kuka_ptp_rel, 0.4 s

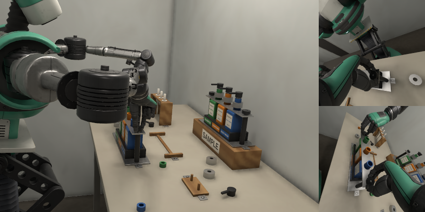R joints 102 76 -97 136 78 -50 16, 400 -142 934, 0 0 -100, 68 74 1, 21, tips 16 29 124, 23 64 125, 6 65 126, -10 43 56, -22 41 51. L joints 98 31 -93 76 124 -105 -116, 463 125 935, -1 0 -100, 97 26 -1, 22, tips 16 -27 124, 24 -65 125, 7 -65 125, -10 -42 56, -22 -42 51. Torso joints 229. Base. Camera -45 -1045 1293, 48 83 -27, 87 -49 6

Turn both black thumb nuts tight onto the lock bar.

R: PTP_REL {A1 1.85, A2 -0.09, A3 -2.09, A4 -0.06, A5 0.09, A6 0.50, A7 0.08}
R: GRIP(6.4)
L: PTP_REL {A1 0.01, A2 -2.17, A3 -0.24, A4 -1.30, A5 -1.88, A6 -3.41, A7 -5.88}
L: GRIP(7.4)
